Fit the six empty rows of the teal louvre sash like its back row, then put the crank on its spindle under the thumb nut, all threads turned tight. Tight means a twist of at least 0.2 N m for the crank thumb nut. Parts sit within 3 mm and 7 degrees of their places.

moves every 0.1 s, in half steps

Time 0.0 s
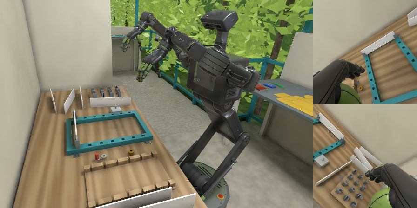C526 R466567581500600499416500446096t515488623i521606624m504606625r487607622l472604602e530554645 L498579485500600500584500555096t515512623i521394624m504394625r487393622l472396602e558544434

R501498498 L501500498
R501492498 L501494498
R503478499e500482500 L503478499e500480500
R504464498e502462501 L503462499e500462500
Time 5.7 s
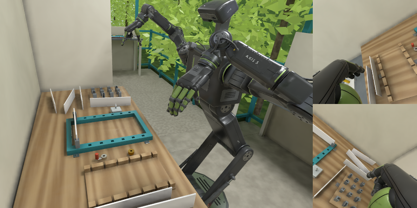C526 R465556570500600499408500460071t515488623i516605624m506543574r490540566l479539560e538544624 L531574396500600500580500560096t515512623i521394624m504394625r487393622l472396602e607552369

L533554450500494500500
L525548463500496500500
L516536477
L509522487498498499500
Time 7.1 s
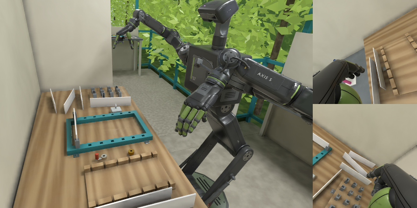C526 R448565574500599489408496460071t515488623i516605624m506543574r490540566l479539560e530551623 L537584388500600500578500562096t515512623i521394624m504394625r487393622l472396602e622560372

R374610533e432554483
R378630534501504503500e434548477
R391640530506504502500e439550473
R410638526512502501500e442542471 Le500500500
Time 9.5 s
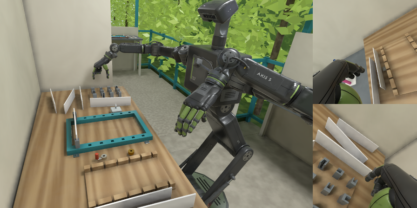C526 R410620584500600500408500460052t515500624i516593625m506543574r490540566l479539560e506569612 L537584389500600500578500562096t515512623i521394624m504394625r487393622l472396602e621560372

R500532500t500513500i500487500
R500524500t500514500i500487500
R503514499t500512500i500488500
R501506498t500510500i500495500
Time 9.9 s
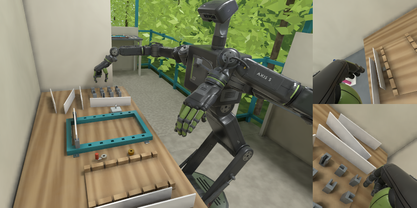C526 R410626584501600500408500460028t515516624i516576625m506543574r490540566l479539560e506571612 L536584389500600500578500562096t515512623i521394624m504394625r487393622l472396602e621560372

R500500500t500507500i500496500
Rt500502500i500497500
Rt500498500i499500500
Rt501510498i501489498m500500498r500501499l500500499
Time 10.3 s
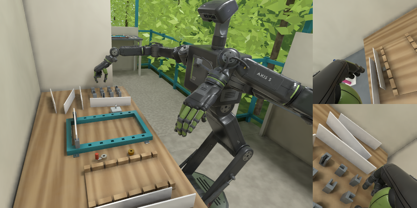C526 R410626584500600500408500460022t515520624i515572625m506543574r490540566l479539560e505571612 L537584389500600500578500562096t515512623i521394624m504394625r487393622l472396602e621560372

R501504498t500502500i500498500m500501500r500501500l501500500
R502512494t501513497i501487497m500500498r500501499l500500499
R499522490t499497501i499504501m500500501r500500501l500500501
R498530489502498501500
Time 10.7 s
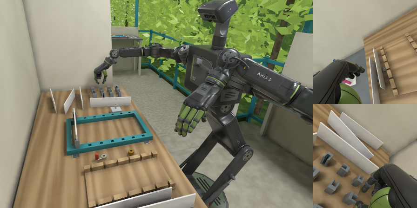C526 R410629582500600500408500460011t515528623i516566624m506543573r490540566l479539559e505571611 L537584389500600500578500562096t515512623i521394624m504394625r487393622l472396602e621560372

R499536490
R499538494
R499534497
R501524498t500499500
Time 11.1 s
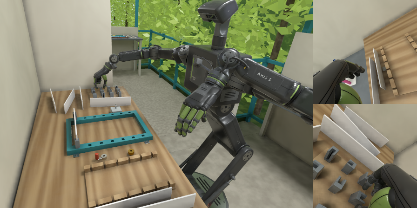C526 R410637581500600500409500459018t515524625i515570625m506543574r490540566l478539560e504574610 L537584389500600500578500562096t515512623i521394624m504394625r487393622l472396602e621560372

R502514501
hold
R500500500
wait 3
Rt500506500i500495500
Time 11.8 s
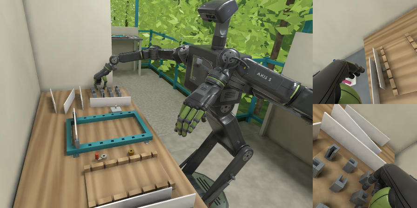C526 R410639581500600500409500460019t515523625i515570625m506543574r490540566l478539560e504575610 L537584389500600500578500562096t515512623i521394624m504394625r487393622l472396602e621560372

hold
Ri500495500
Rt500505500i500495500
Rt500504500i500495500
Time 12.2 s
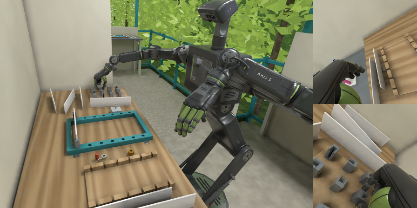C526 R410639581500600500409500460010t515529625i515565626m506543574r490540566l478539560e504575610 L537584389500600500578500562096t515512623i521394624m504394625r487393622l472396602e621560372

Rt500504500i500495500
Rt500505500i500495500
Rt500502499i500497499
Rt501507498i501494498m500500498r500500498l501500498
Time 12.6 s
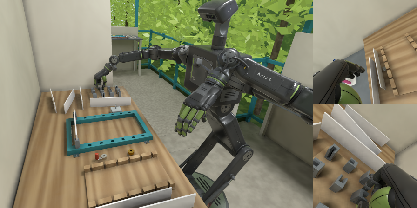C526 R410639581500600500409500460005t515532625i515562626m506543574r490540566l478539560e504575610 L537584389500600500578500562096t515512623i521394624m504394625r487393622l472396602e621560372

Rt501508497i501493497m500500497r500500497l501500497
R501498498t501509498i501492498
R501492498m500500497r500500497l501500497
R501482498m500500497r500500497
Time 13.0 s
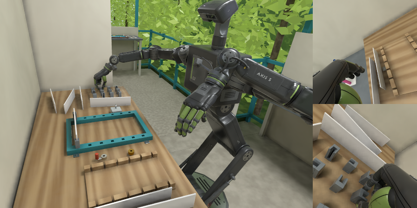C526 R410638581500600500409500460004t515532624i515561626m507543571r490540563l479539557e504575610 L537584389500600500578500562096t515512623i521394624m504394625r487393622l472396602e621560372

R502466501m500500497l500500498
R502450497m500500497r500500497l500500498
R504442486
R507442468m500500497l500501498
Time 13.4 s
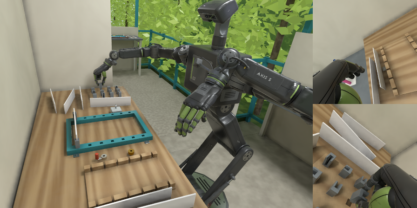C526 R410629580500600501408500460005t515532625i515561626m507544568r491540560l479539554e505572611 L537584389500600500578500562096t515512623i521394624m504394625r487393622l472396602e621560372

R510454449r499501498
R512472428
R515488409m500501498l500501499e483496489
R518496399e480500484
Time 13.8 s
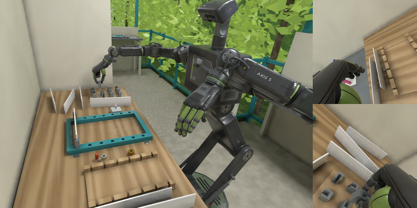C526 R413622565500600501408500460005t515532625i515561626m507544565r490541558l479540553e503571610 L537584389501600500578500562096t515512623i521394624m504394625r487393622l472396602e621560372

R518498394498500499500r500502499l500501499e474510478
R520502395e471520471
R517502396e467520466
R517502396
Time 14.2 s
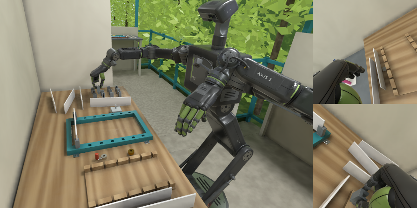C526 R417621542500600500408500460005t515532625i515561626m507545564r490543557l478541552e497574604 L536584388500600500578500562096t515512623i521394624m504394625r487393622l472396602e621559372

R519500397
R519498397
R517500396501500498500
R517502396
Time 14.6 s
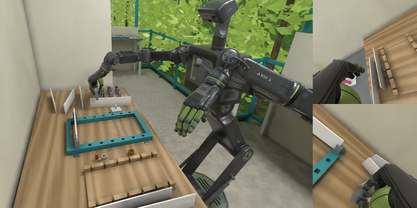C526 R421622519500600500408500460005t515532625i515561626m507545564r490543557l478541552e488578592 L537584388500600500578500562096t515512623i521394624m504394625r487393622l472396602e621560372

R519500397
R519500397e465510431
R519500397e466506424
R519500397
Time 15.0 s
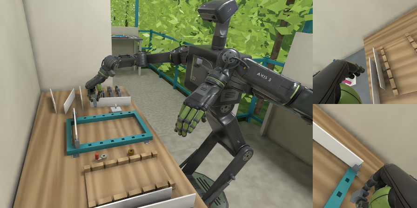C526 R425622496500600500408500460005t515532625i515561626m507545564r490543557l478541552e480581577 L536584388500600500578500562096t515512623i521394624m504394625r487393622l472396602e621560372

R519500397
R516500397
R516498397
R519500397
